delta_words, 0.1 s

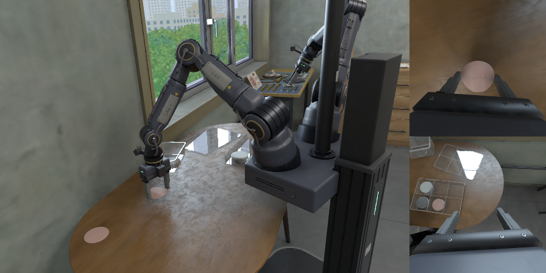R 443 334 1574, -49 86 14, 26 0 97, 88. L -214 592 963, 0 100 0, 68 0 74, 78. Base. Camera 1398, -2 37 93, 100 6 0

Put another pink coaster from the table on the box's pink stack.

R right 0 tipaway 0 L right 42 up 5 away 32 cw 3 close 1 B500500500
